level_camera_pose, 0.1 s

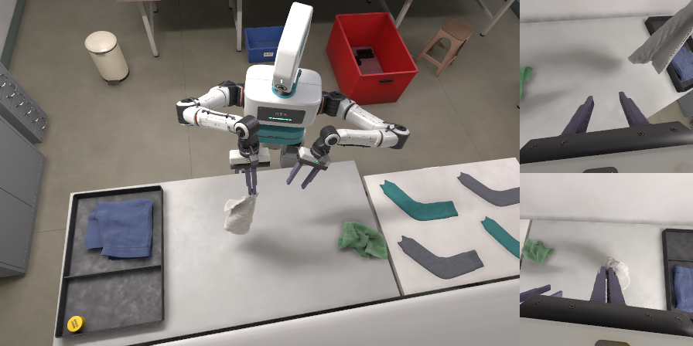R 40 1013 443, 10 90 -42, -99 7 -8, 4. L 232 1169 549, -36 86 -37, -93 -35 9, 61. Base. Camera 1429, 6 89 45, 100 -7 0
R510753361510590458401507492004 L558792387464586463407465509061 B500500500

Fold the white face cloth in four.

R510753361510590458401507492000
